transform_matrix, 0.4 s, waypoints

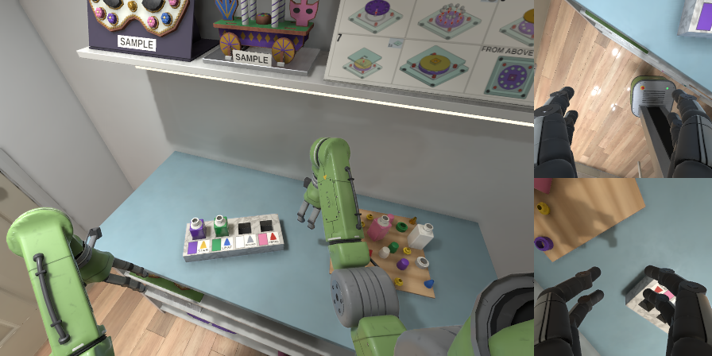R 521 -239 160, 1 1 -100, -64 77 0, 58, tips 18 -37 146, 18 37 146, -18 37 146, -18 -36 146. L 396 333 166, 0 0 -100, 0 -100 0, 126, tips 18 74 147, 18 -74 147, -18 -74 147, -18 74 147. Base. Head -10 45. Camera 113 -14 769, 70 -12 -71, -17 -99 0
right matrix: -0.771 -0.637 0.007 0.521 -0.637 0.771 0.006 -0.239 -0.009 0.000 -1.000 0.160; gripper: 0.058; thumb: 0.018 -0.037 0.146; index: 0.018 0.037 0.146; middle: -0.018 0.037 0.146; ring: -0.018 -0.036 0.146
left matrix: 1.000 -0.001 -0.002 0.396 -0.001 -1.000 -0.001 0.333 -0.002 0.001 -1.000 0.166; gripper: 0.126; thumb: 0.018 0.074 0.147; index: 0.018 -0.074 0.147; middle: -0.018 -0.074 0.147; ring: -0.018 0.074 0.147
base: 0.000 0.000 0.000
head: -0.173 0.784

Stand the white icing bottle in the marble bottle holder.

right matrix: -0.970 -0.244 0.004 0.489 -0.244 0.970 0.002 -0.385 -0.004 0.001 -1.000 0.163; thumb: 0.018 -0.036 0.146; index: 0.018 0.036 0.146; ring: -0.018 -0.037 0.146
left matrix: 1.000 -0.001 0.000 0.396 -0.001 -1.000 0.000 0.333 0.000 0.000 -1.000 0.166
